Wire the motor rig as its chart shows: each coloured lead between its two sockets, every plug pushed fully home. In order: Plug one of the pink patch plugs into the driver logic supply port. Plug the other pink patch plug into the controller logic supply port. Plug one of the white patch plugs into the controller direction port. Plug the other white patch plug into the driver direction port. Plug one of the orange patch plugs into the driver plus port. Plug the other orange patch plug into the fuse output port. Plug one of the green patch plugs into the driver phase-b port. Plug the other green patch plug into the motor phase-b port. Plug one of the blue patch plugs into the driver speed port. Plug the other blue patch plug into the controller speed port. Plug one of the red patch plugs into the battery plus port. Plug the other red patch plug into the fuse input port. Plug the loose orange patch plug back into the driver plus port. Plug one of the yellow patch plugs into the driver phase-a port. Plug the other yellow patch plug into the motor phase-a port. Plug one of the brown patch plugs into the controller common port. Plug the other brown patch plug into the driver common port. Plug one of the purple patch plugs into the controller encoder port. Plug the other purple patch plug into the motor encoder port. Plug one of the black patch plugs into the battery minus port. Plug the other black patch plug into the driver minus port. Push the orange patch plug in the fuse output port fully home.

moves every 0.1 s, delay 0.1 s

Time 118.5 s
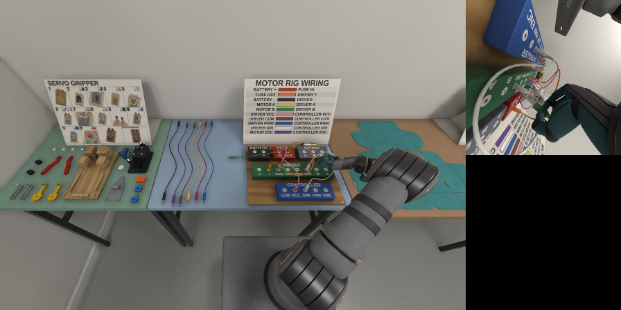C552 R589643363458536583409489459000t517532590i515551591m505538553e584576300 E500552

hold
hold
R500507500504500497500
R500516499509500493500
R499523499514500490500
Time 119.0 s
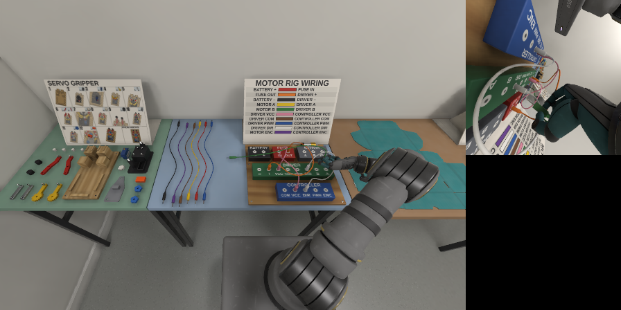C552 R589644363458535584409491459000t517532590i515551591m505538553e585576300 E500552

R499525498515500489500
R499521498511500492500
R499515499
R500510500t499508496
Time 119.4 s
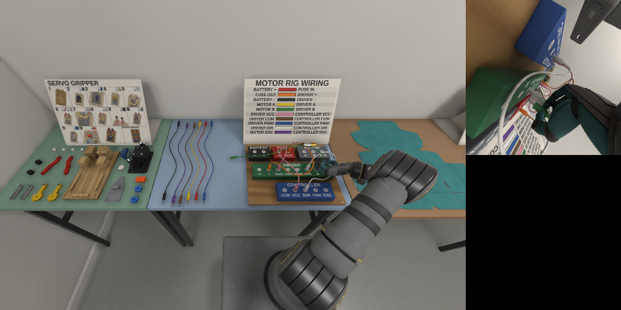C552 R589650363461527588409505459000t517532590i515551591m505538553e585578300 E500552

R500507500
R500506500
R500506500
hold
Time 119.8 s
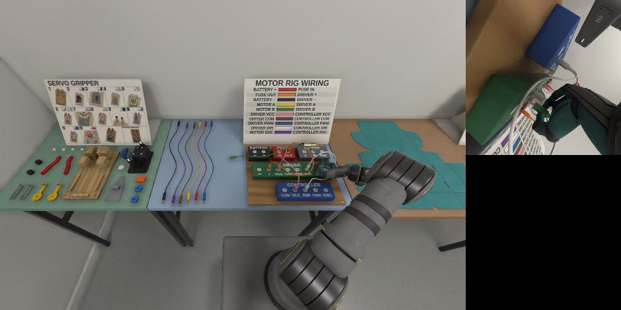C552 R589653363462526589409507459000t516532590i515551591m505538553e586580301 E500552

hold
hold
hold
R500502500494501498500
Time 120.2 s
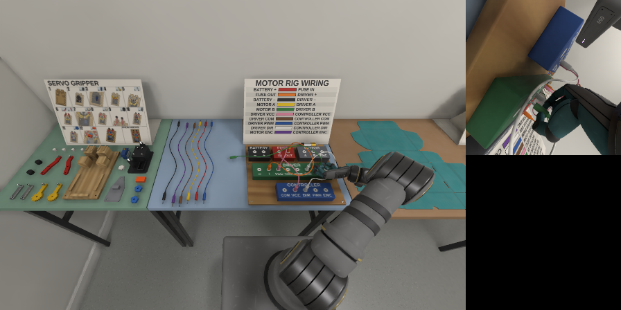C552 R589654363462526589409507459000t516532590i515551591m505538553e586580301 E500552

R500504501487501496500
R500506501482502494500
R500507501479502494500t501510494i502491495
R500509501478502494500t501511493i502489494
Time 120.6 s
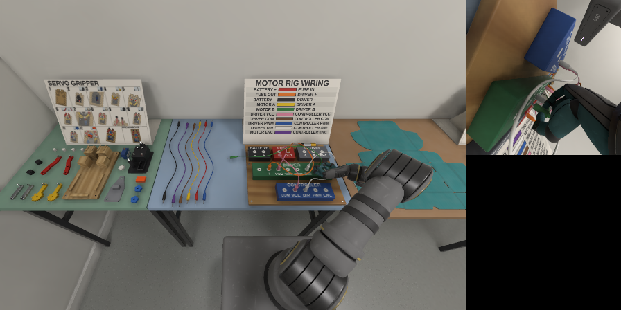C552 R589655363464539585409505459000t516532590i515551591m505538553e583578303 E500552

R500510501479502494500t502513492i503488493
R500512501484501495500t503515491i503486492
R500513501t503516490i502485490
Ri499483488
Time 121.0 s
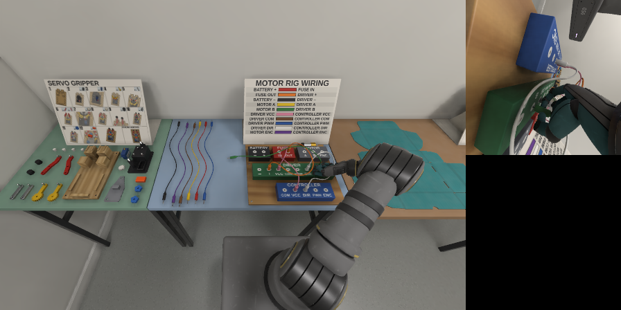C552 R589658363468557576408502460000t513533589i518551591m505538553e580576305 E500552

R500509500t506516491i502483489
hold
hold
hold
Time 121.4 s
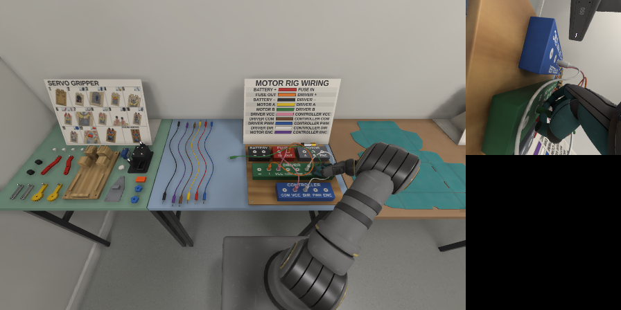C552 R589659363469559575408502460000t512533589i515551591m505538553e580577305 E500552

R499504500500498500500t504508496i502491496
R500502500500496500500t500500499i500499500
R500501500500494500500t500499500i500501500
R500500500500494500500t500499500i499502500
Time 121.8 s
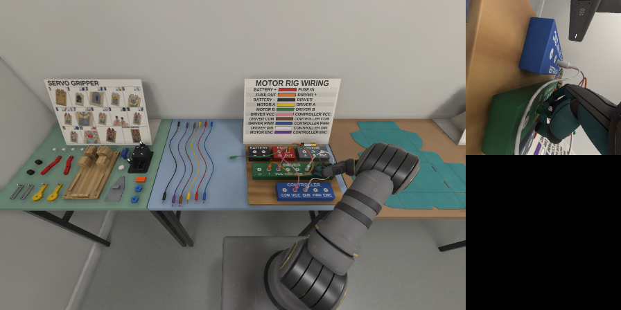C552 R589659363468559574409502459000t512532589i515551591m505538553e580577306 E500552

R500499501501497500500t501499500i500502499
R499499501501501501500t501498501i500502500
R499499501500504501500t500489502i499509500m500498503
R499498500500506500500t501487500m500499505
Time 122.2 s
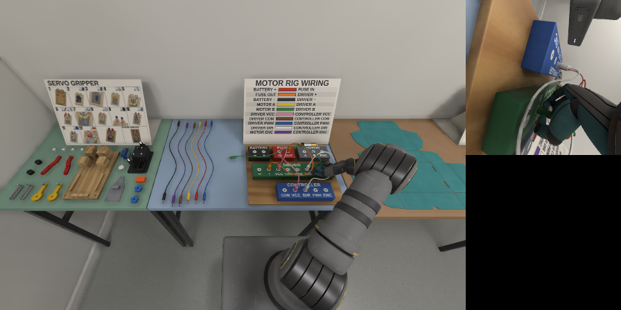C552 R589659362465559573410502455004t512530589i515554591m505538553e580578306 E500552

R501494496t501489500i499506500m500499507
R504487491m500500506
R506473486500501500500t501498501m500500507
R505458483498502501500m500500504
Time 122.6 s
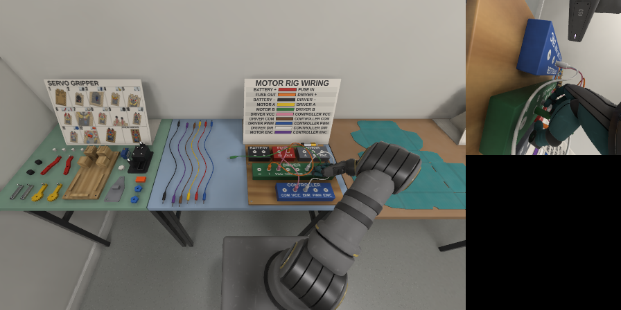C552 R590657361469559575409502460019t513518590i514562591m505537560e579574304 E500552

R492446490492508505500m500500502
R474442499484515509500
R454450511478522513500
R440462519473525515500
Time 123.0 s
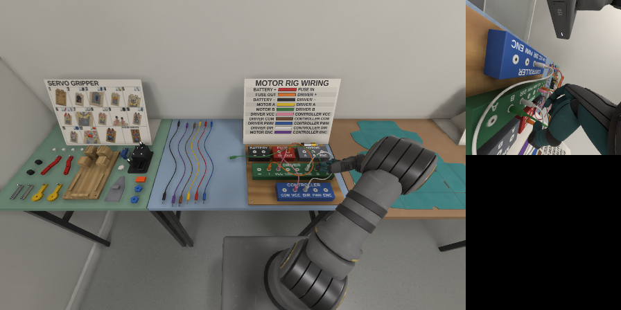C552 R588644358472563573406497466019t514518591i514562591m505537563e575565299 E500552

R433475523471527516500
R432483524470528516500
R434488524470529516500
R436492523470529516500
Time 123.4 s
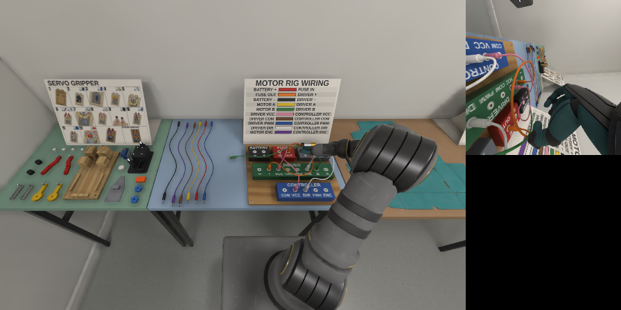C552 R567634364480580556403474502019t514518591i514562591m505537563e559553294 E500552

R438497523471529517500
R439501523471529517500
R440506523471529516500
R441511524470529516500
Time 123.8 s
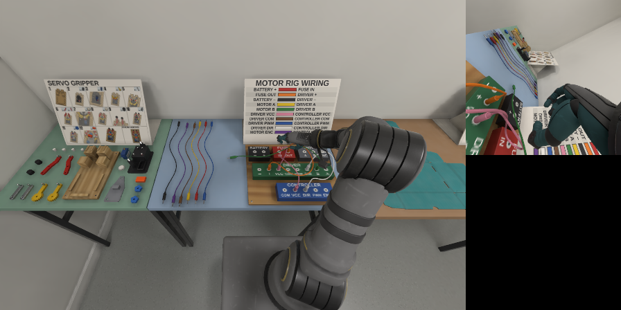C552 R550633370480591537413466536019t514518591i514562591m505537563e553551293 E500552

R441515524470529516500
R440519524470529516500
R439524524471529516500
R438530524471529516500
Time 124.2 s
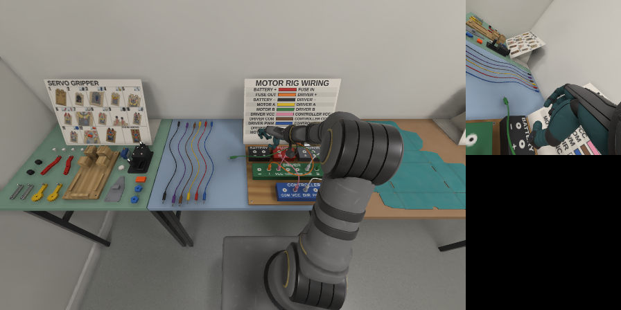C552 R531637377472595514436470571019t514518591i514562591m505537563e548551296 E500552

R441542522471529516500
R446553519473527515500
R459561513478522512500e491534537
R473562507484516508500
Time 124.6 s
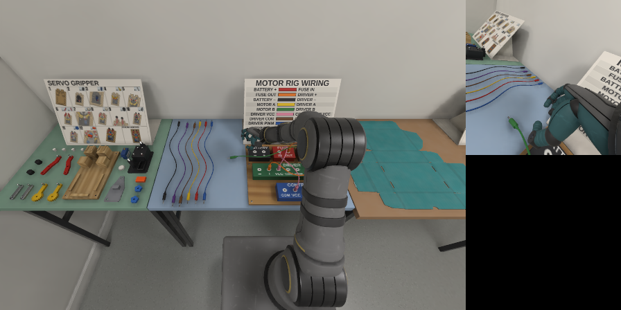C552 R510651384455589494468491594019t514518591i514562591m505537563e541560308 E500552

R486552502
R493539500496505502500
R497523500
hold
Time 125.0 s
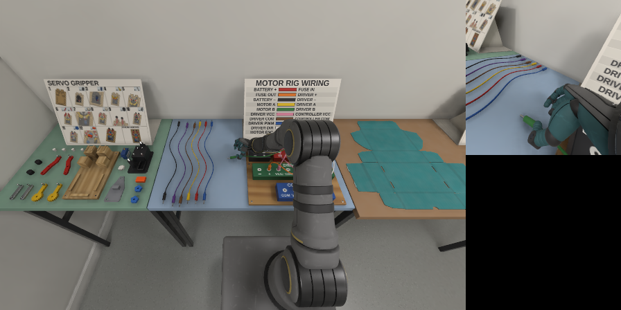C552 R505667384450586489479500598019t514518591i514562591m505537563e541568314 E500552

hold
R501501500
hold
hold
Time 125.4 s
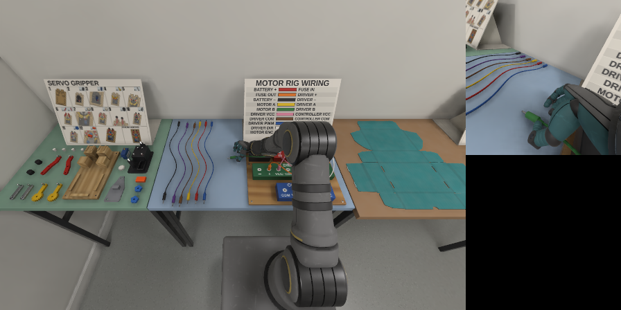C552 R504669384450586489479500598019t514518591i514562591m505537563e541569315 E500552

hold
hold
R501499500
hold
hold
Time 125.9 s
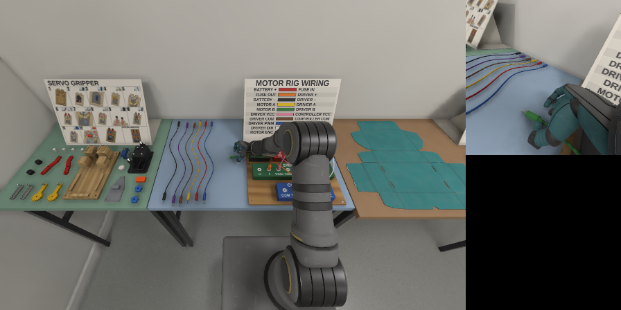C552 R504669384450586489479500598019t514518591i514562591m505537563e541569315 E500552

R499501498500506498500
R496503496501511496500
R494505494501516494500
R493507493501517493500
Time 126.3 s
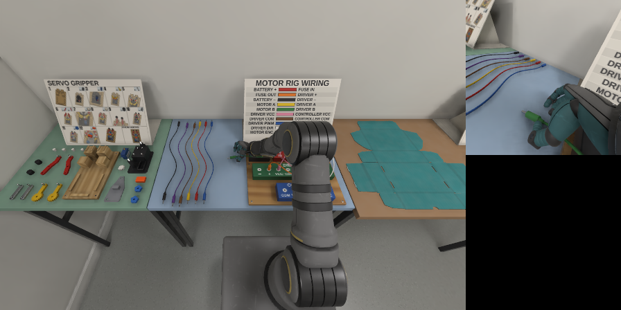C552 R504669384451587493486500599019t514518591i514562591m505537563e539568314 E500552

R495507495500513494500
R498507497
R500505499
hold
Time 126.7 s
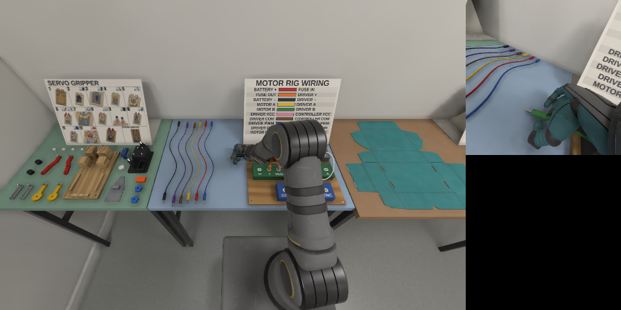C552 R502671383456590500499500600019t514518591i514562591m505537563e533567312 E500552

hold
hold
hold
Rt501505500i501495501
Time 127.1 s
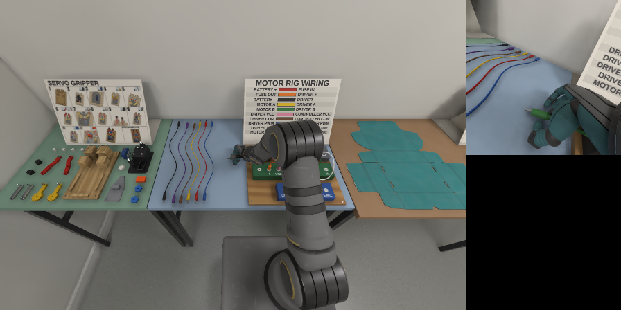C552 R502672383456590500499500600019t514518591i514562591m505537563e533567312 E500552

hold
hold
Ri500495500
Ri500494500
